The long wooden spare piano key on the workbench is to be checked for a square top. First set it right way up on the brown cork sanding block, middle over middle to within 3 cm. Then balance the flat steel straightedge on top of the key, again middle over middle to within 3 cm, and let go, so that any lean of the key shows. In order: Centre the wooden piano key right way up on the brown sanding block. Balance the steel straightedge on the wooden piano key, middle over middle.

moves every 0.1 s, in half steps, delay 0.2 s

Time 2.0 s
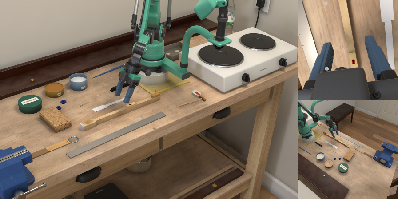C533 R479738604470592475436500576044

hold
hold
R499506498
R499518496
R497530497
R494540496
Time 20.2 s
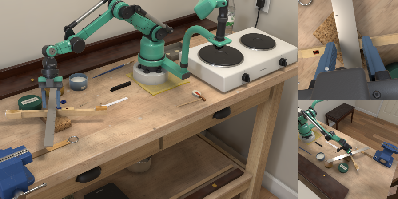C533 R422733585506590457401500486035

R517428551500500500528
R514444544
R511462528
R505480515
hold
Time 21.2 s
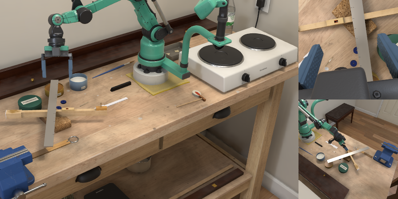C533 R426713597506590457401500487076

hold
hold
hold
hold
hold
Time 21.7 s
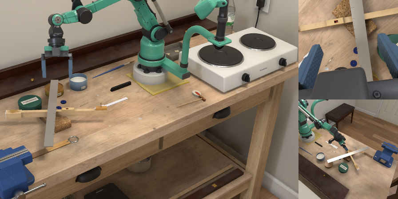C533 R426713597506590457401500487076

done
